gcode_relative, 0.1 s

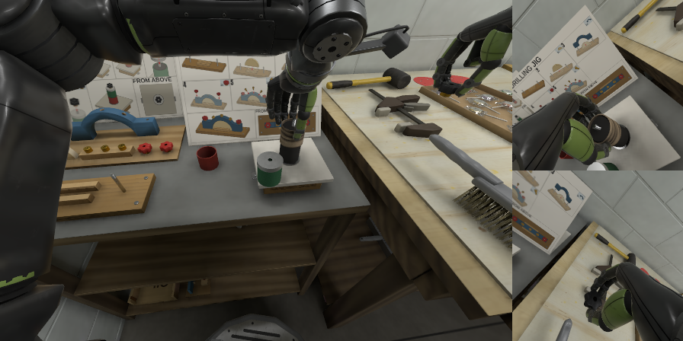R 543 -332 170, -1 0 -100, 98 22 -1, 27, tips 14 24 124, 24 67 126, 7 66 125, -10 43 55, -22 42 50. L 475 -27 96, 0 0 -100, -97 -23 -1, 45, tips 15 -17 124, 22 -78 126, 4 -77 126, -12 -71 122, -28 -73 109. Base. Head 7 45. Camera 104 8 321, 71 9 -70, 12 -99 0

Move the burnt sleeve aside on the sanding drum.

T1 G91 G1 X0.0 Y0.0 Z0.0 A0.0 B0.0 C0.0 S12.0
T1 M100 (thumb) 1.2 -0.3 -0.2
T2 G91 G1 X0.3 Y-0.1 Z10.0 A0.0 B0.1 C-3.3 S30.3
